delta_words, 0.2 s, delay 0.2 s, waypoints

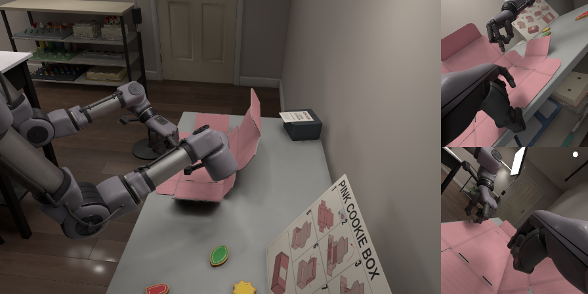R -23 603 852, 0 84 54, -16 -53 83, 0, tips 21 44 80, 20 47 124, 5 44 74, -11 40 66, -27 38 59. L -167 680 956, 17 96 -21, -86 25 45, 29, tips 15 -16 109, 24 -77 111, 5 -43 74, -11 -40 66, -27 -37 59. Base. Camera 1506, 1 56 83, 100 -2 0

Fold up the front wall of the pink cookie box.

R right 23 down 50 away 77 tipnear 4 cw 1 tipright 6t500500500i500500500m500500500r500500500l500500500 L right 5 down 8 away 31 tipaway 6 ccw 8 tipleft 3 close 7t501498499i500503498m500500498r500500499l500500498 B500500500
